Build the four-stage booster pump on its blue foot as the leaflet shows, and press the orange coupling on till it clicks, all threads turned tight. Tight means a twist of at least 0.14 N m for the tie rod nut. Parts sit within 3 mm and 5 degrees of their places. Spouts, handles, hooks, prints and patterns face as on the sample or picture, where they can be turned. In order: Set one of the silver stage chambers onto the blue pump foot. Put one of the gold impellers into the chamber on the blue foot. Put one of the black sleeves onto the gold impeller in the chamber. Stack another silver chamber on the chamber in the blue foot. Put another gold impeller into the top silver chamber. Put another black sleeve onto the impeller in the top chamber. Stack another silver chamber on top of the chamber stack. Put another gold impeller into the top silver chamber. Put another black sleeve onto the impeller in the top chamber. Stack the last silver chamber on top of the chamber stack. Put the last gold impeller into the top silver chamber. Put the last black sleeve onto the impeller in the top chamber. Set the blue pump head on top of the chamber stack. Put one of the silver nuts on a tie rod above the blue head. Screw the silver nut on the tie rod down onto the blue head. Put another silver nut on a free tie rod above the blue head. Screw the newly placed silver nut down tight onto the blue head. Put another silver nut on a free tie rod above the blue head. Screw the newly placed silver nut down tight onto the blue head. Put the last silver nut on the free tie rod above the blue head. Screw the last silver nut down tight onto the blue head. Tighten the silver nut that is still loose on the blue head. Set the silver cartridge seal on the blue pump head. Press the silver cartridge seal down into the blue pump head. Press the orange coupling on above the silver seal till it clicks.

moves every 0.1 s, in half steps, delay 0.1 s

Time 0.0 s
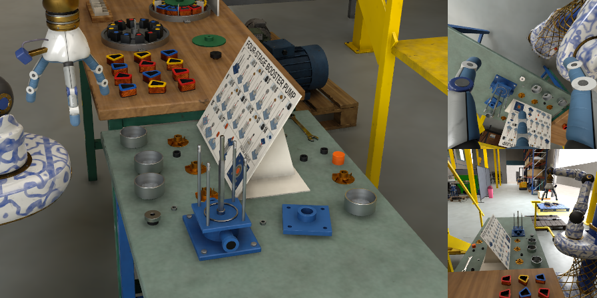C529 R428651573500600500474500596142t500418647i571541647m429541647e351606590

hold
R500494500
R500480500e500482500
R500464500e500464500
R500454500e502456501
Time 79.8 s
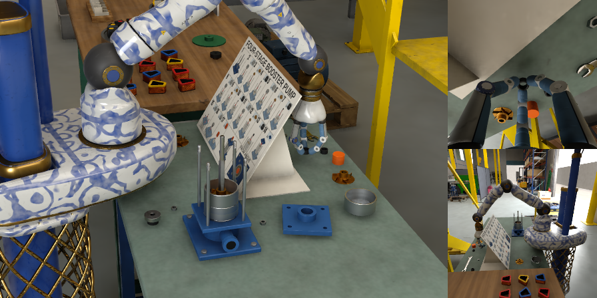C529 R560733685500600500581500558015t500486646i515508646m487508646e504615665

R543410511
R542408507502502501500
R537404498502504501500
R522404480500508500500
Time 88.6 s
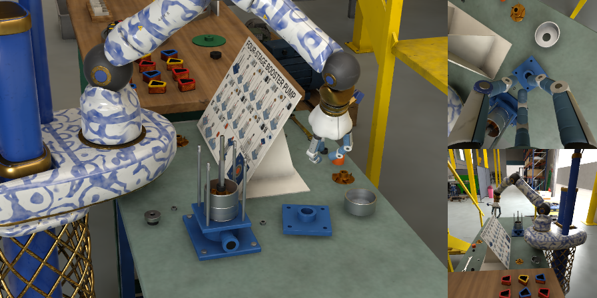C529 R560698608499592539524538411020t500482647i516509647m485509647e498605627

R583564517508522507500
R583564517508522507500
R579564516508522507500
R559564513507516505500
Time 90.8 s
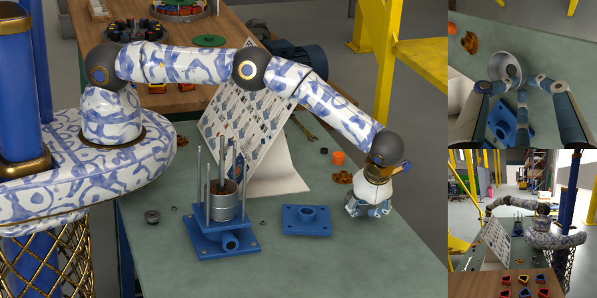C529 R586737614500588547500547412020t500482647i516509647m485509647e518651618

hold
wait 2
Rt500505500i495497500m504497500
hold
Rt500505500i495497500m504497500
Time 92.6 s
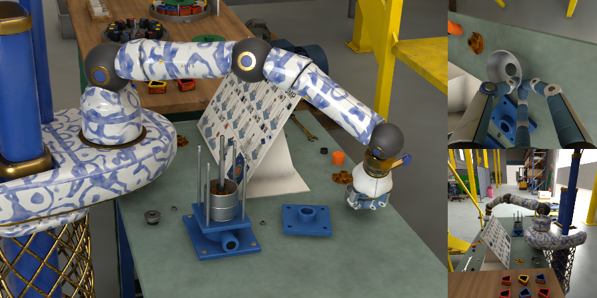C529 R584730613500588547500547412002t500488647i505505645m493505645e517647618

R441418481502496501500
R430420477500494500500
R425420477502494501500
R425420477501494503500
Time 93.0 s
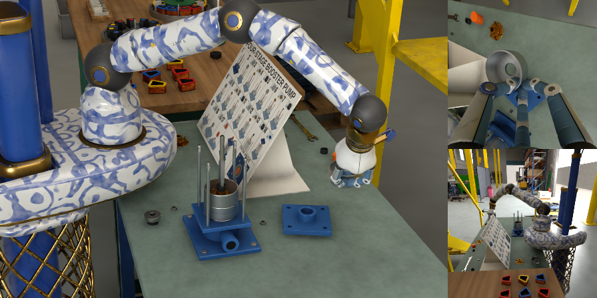C529 R571713609500589546502546411002t500488647i505505645m493505645e511626620

R426420475501494503500
R426422475
R426422475501496503500
R425420477501494503500
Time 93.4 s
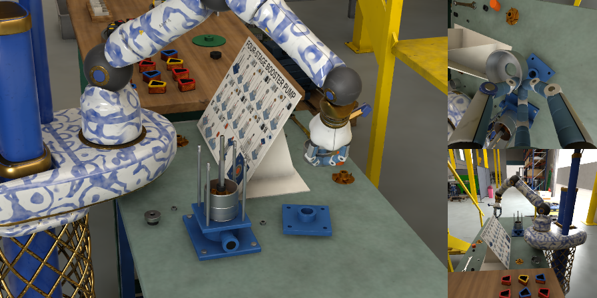C529 R555696604498589546505547412002t500488647i505505645m493504645e500609621

R425420477502494501500
R426422475502494501500
R424422475503494503500
R421428471503494503500
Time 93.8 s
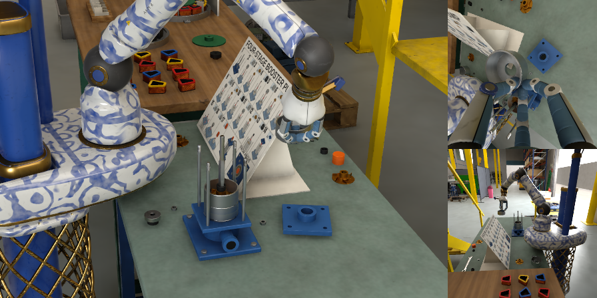C529 R539679599497588546508547412002t500488647i505505645m493504645e488596622

R416438468501490503500
R410456466502486501500
R406474460504486501500
R412488460503486503500
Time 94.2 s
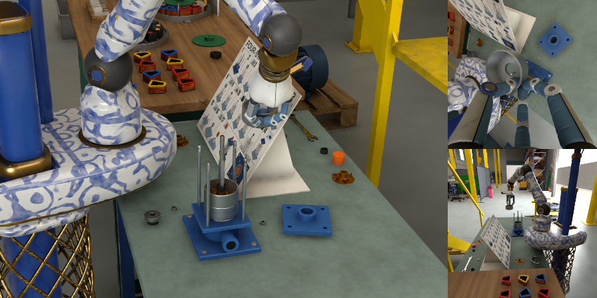C529 R520668592493588547515547413002t500488647i505505645m493504645e476589622

R423498466503486503500
R445506476502488501500
R471514485
R489516494501498503500
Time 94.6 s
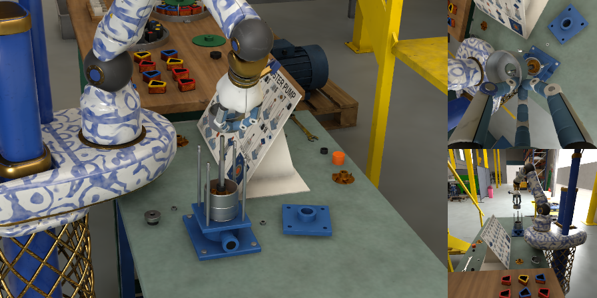C529 R506668585489588547522548415002t500488647i505505645m494505645e471587621

hold
hold
hold
hold
hold
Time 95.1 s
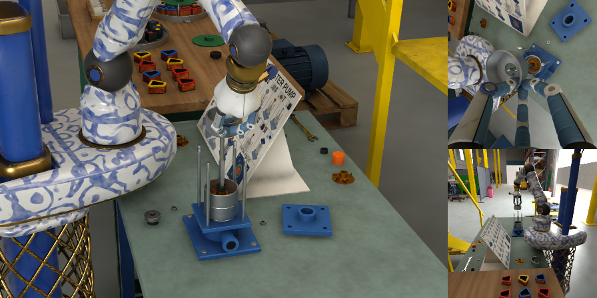C529 R505670585488587547522549415002t500488647i505505645m493505645e472587620

hold
R498498499
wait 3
R500510500499498502500
R497528501497496503500
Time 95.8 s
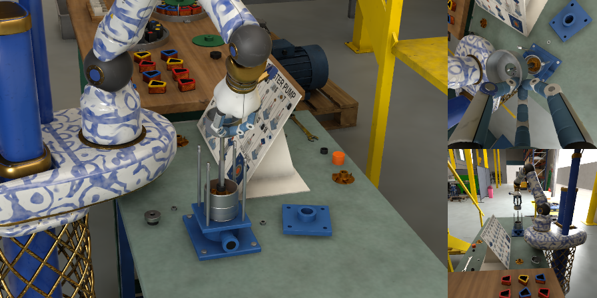C529 R505670585488587547522549415002t500488647i505505645m493505645e472587620

R497550501497498503500
R497566501497500501500
R500576500496500499500
R500578500494500498500
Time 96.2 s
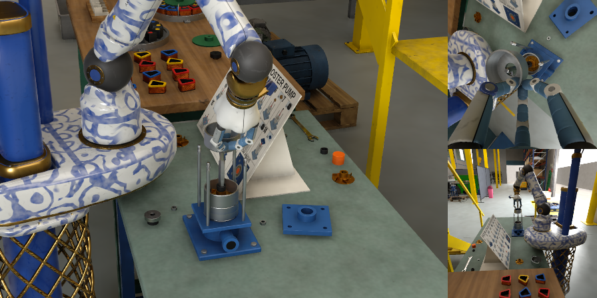C529 R504681585485588545522547415002t500488647i505505645m493505645e475589619

R498572499
R498562499496500499500
R500544500
R500526500
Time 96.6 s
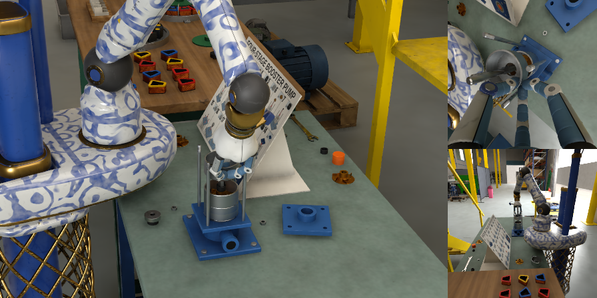C529 R504698584486590542523544413002t500488647i505505645m493505645e480593616

R500510500
R500500500500500500500
Rt500511494i490491492
hold
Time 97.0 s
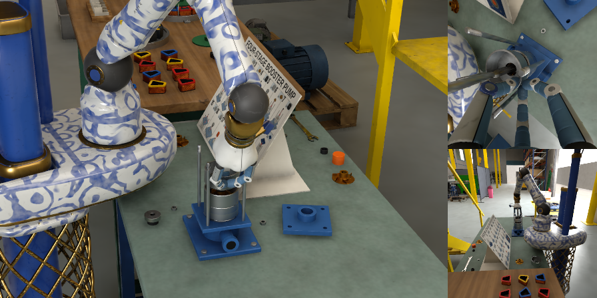C529 R504701584486590541523543413002t500488647i505505645m493504645e482595615

hold
hold
hold
R500506500500500500500
R502512501
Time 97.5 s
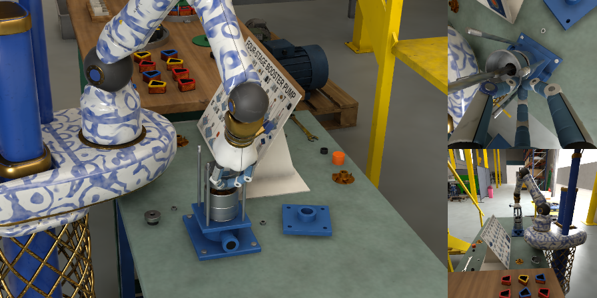C529 R504701584486590541523543413002t500488647i505505645m493504645e482595615

R502512501500500500500
R500508500
R499504504
R499502504
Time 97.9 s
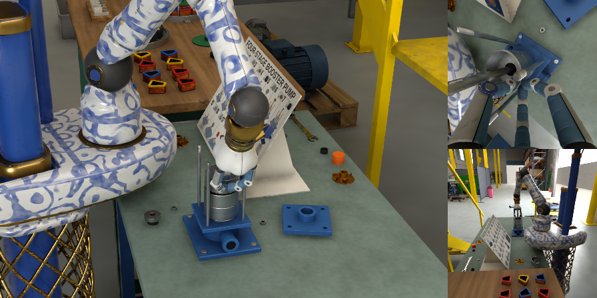C529 R505704585487591540523542412002t500488647i505505645m493504645e483596615

R499502504
R499504502504500501500
R501504498508500501500
R502508494510500502500t500512494i490493494
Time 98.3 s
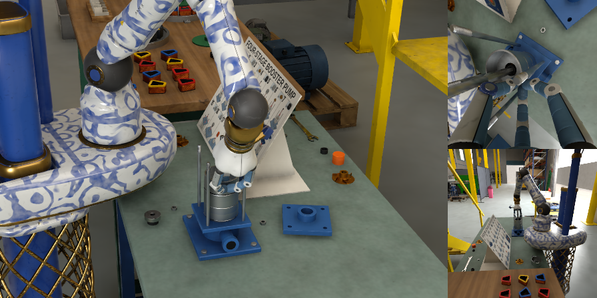C529 R504705585486590541523543413002t500488647i505505645m493504645e483596614

R500506494t500509496i494495496m506496496
Rt500502498i502500500m499501500
Rt500498499i507504502m494504502
Rt500498499i508504502m494504502
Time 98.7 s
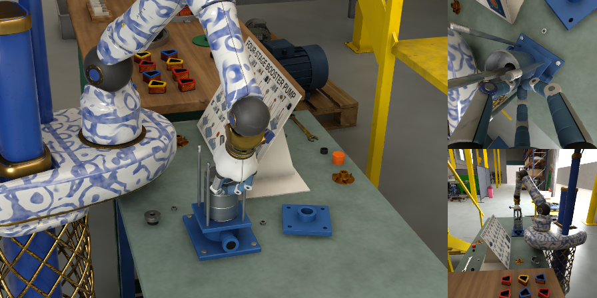C529 R504706585486588545523547415003t500487647i505504644m493504645e485598612

Ri508504502
Ri503501501
hold
hold
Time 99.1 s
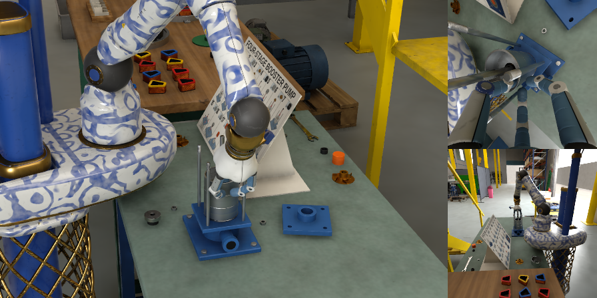C529 R504706585486588545523547415015t500484647i514508647m487507646e485598612

R500484500
R500464500
R500438500t500501500
R500418500
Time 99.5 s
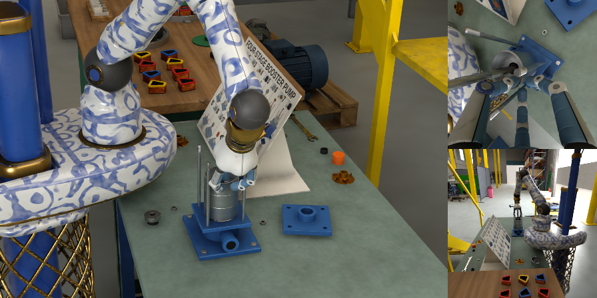C529 R504701584486588545523547415015t500484647i513508647m487507646e483597613

R500404500
R503398503
R520402516499492497500
R538418531498484493500t500497500i502501500m498501500
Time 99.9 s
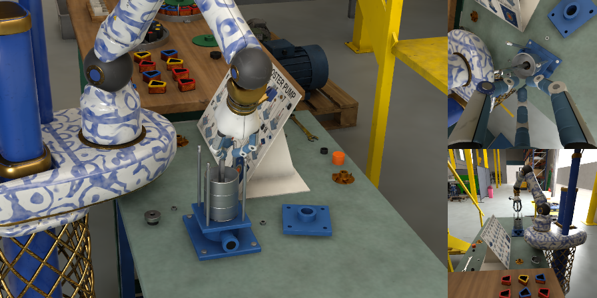C529 R505680585486589544524546414014t500485647i513507647m487507646e475590619

R560452547496476488500t500492500i507504500m493504500
R576482559495470483500t500491500i507504500m492504500
R583496564495468483500t500494500
R585498565493468483500i503502500m497502500
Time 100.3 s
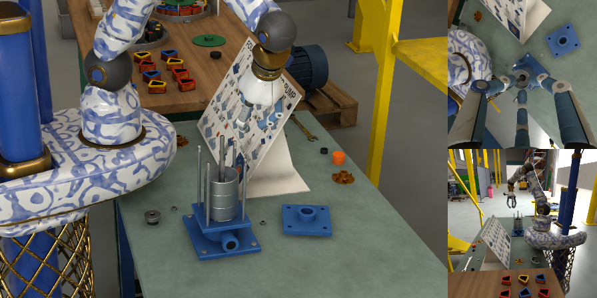C529 R519671596487592538544540420028t500477647i519511647m481511646e472586625

R582500566493468483500
R581500565493468483500
R579502565491466484500
R577504564491466484500
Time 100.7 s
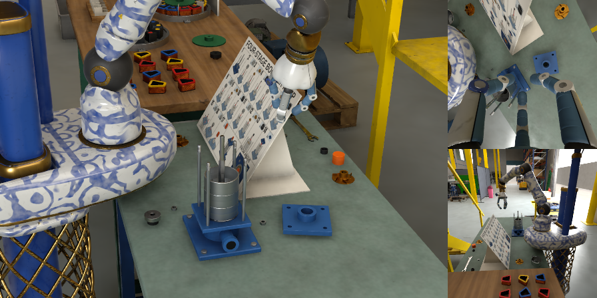C529 R538671610490595530567529432032t500476647i521512647m479512646e476587630

R572506564493468485500
R570510566492466487500
R565512566491466488500
R563516567491466488500
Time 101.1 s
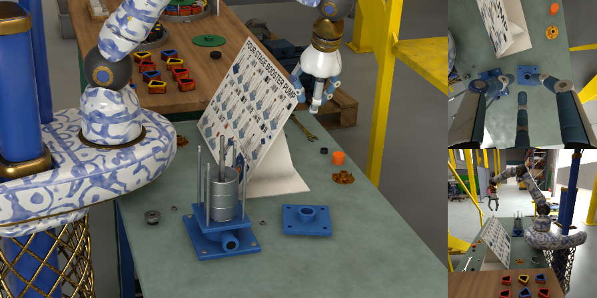C529 R554673624492598521585517451032t500476647i521512647m479512646e483590636

R558520568491466488500
R556524569490466488500
R551528570491466490500
R548532568490464492500
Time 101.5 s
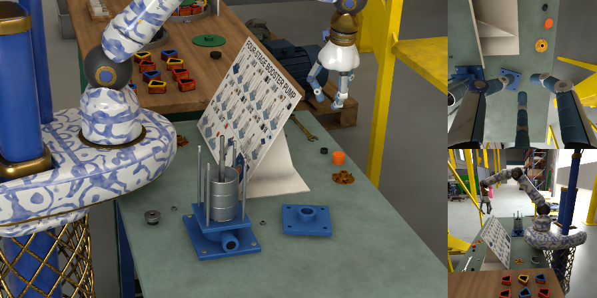C529 R567678639496599512596507474032t500476647i521512647m479512646e490595642

R546546568490466492500
R543560564490468492500
R534572553491474495500
R528580540493480495500
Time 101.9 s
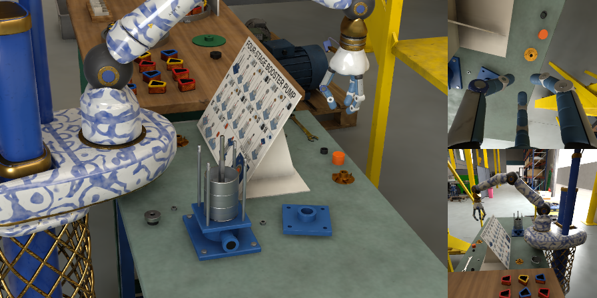C529 R576689654498600503600502499032t500476647i521512647m479512646e498603649

R520586528497484497500
R511590517499490497500
R505590508499496497500
R501588503
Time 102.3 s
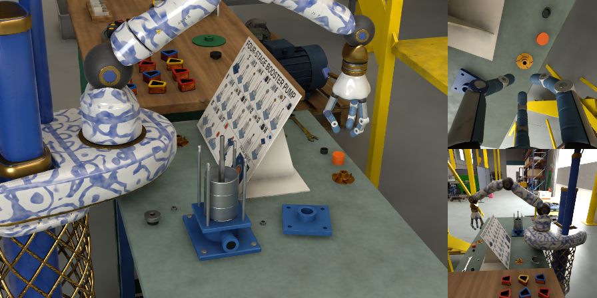C529 R580709659499600500600501509032t500476647i521512647m479512646e505613653

R500582500
R500570500
R498550499
R498532499
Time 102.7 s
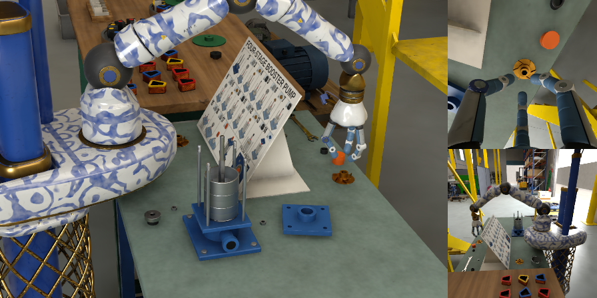C529 R581726660500600500600500509032t500476647i521512647m479512646e510621654

R500514500
hold
hold
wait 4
R502510501500498500500
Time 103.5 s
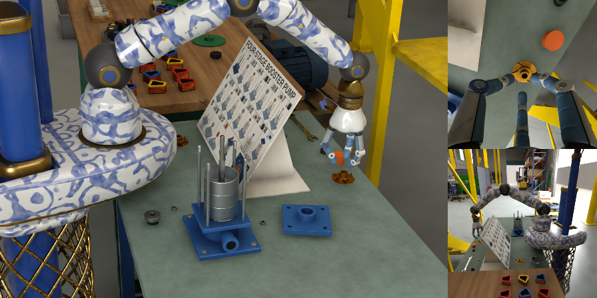C529 R581728660500600500600500509032t500476647i521512647m479512646e512623654

R506520502500496500500
R508530501500494500500
R508536501
R504532501500498500500
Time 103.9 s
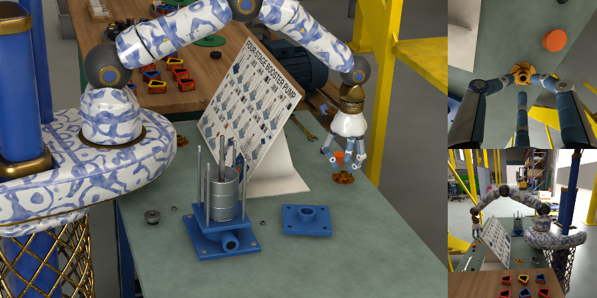C529 R582732660500600500599500512032t500476647i521512647m479512646e513626654

R501520503
R500508500
hold
hold
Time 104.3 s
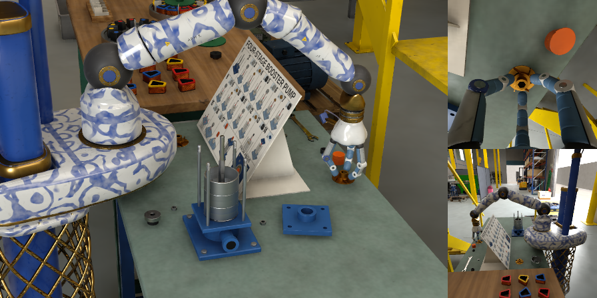C529 R582737660500600500599500513032t500476647i521512647m479512646e515630655

hold
Rt500505500i495497500m504498500
hold
Rt500505500m504498500
Rt500505500i495497500m504497500
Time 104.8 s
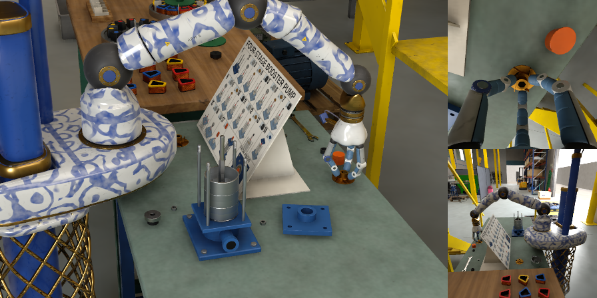C529 R582737660500600500599500513024t500480647i517510647m482510646e515630655

Rt500505500i495497500m504497500
Rt500505500i495497500m504497500
Rt500500499i500500499m504498500
Rt500504498i495497497m504498498
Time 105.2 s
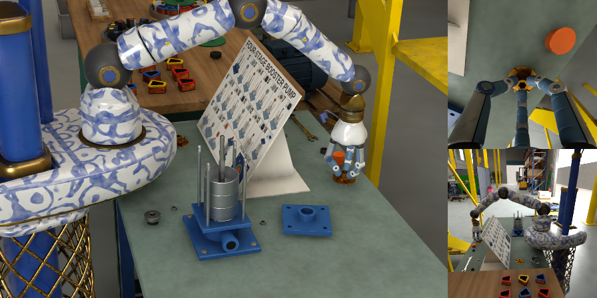C529 R582737660500600500599500513017t500484648i514509648m485508647e515630655

Rt500508496i490493494m508495495
Rt500510496i488493494m509495495
R500492500t500509496m509495495
R500478500
R500454500
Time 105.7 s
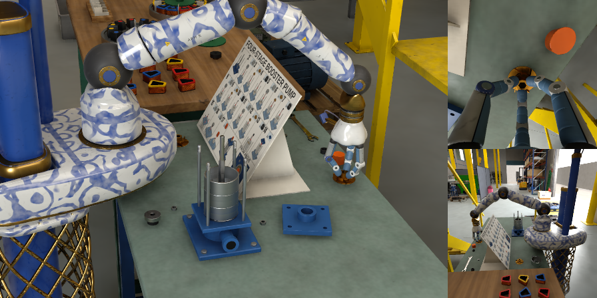C529 R582737660500600500599500513015t500485647i513508647m486508646e515629655

R500428500
R497412497t500509496i488492494m510494495
R492402493t500510496i487491493m512494494
R488398487500502500500t500511495i486490492m513493493
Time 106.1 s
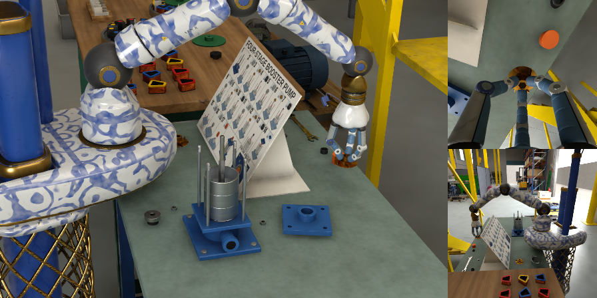C529 R582723660500600500599500513015t500485647i513508647m486507646e511621654

R484398479500504500500
R478400473499504502500
R472406466499506502500
R466410460500506500500
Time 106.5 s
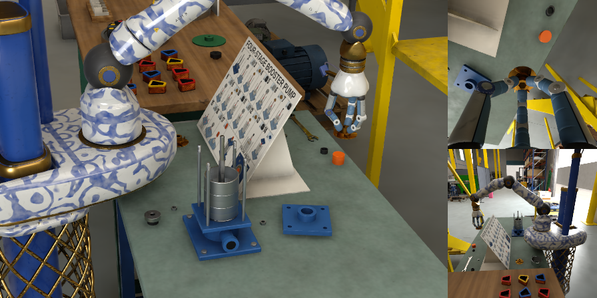C529 R578701655500600500599500511015t500485647i513508647m487507646e502608652

R459414453499508502500
R456418450499508502500
R453422447499508502500
R446428442499510502500
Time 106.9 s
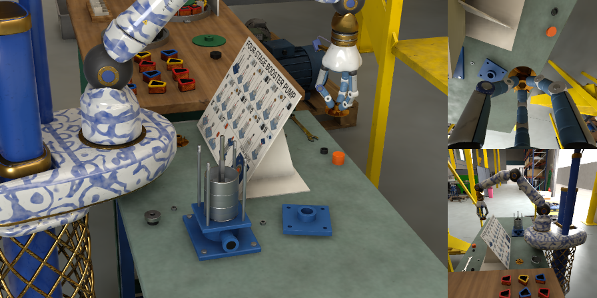C529 R570682646501600500600499505015t500485647i513508647m487507646e491596647

R442434443499510502500
R436442441499510502500
R431450439499512502500
R425458437499512502500
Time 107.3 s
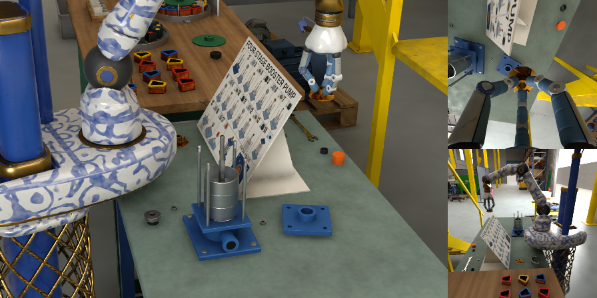C529 R557667633500600500600500498015t500485647i513508647m487507646e478587643

R420468439499510502500
R417478440499510502500
R413486441499512502500
R413492441499512502500
